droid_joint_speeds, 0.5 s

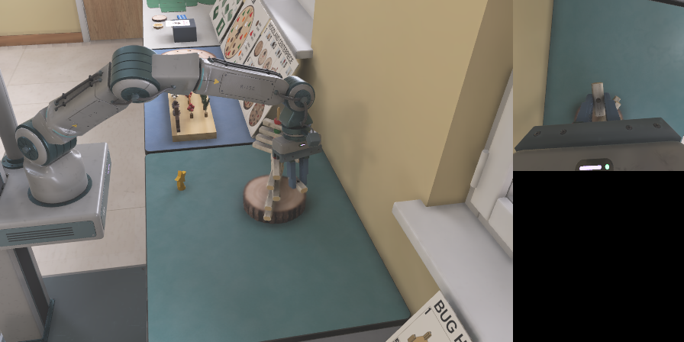R joints 38 48 44 72 -44 71 -97, 667 -194 179, 5 -18 -98, -96 -28 1, 20. Torso joints 410. Camera 384 -1112 910, 15 79 -59, 98 -18 2

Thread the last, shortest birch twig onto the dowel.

[0.16, -0.40, 0.32, 0.23, 0.16, 0.15, -0.50, 0.91, -0.003]
